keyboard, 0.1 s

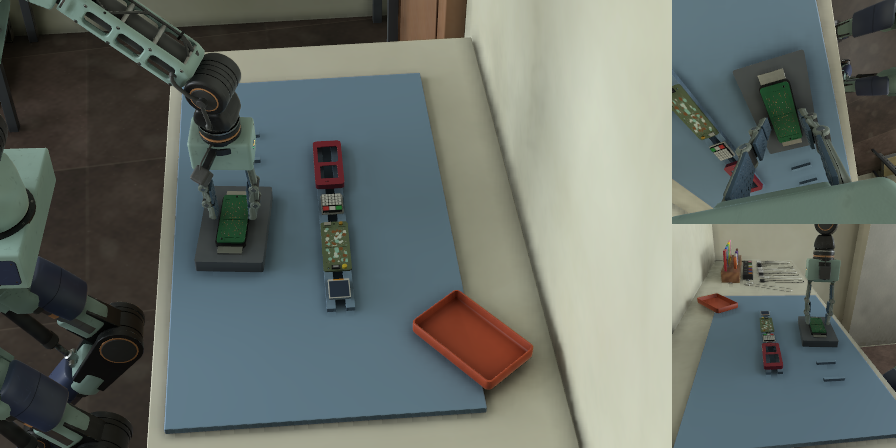R -195 1248 1327, 1 99 14, -100 0 5, 51. Camera 1319, -2 70 72, 100 2 0

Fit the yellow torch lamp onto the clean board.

> d5 r4 s2 q2
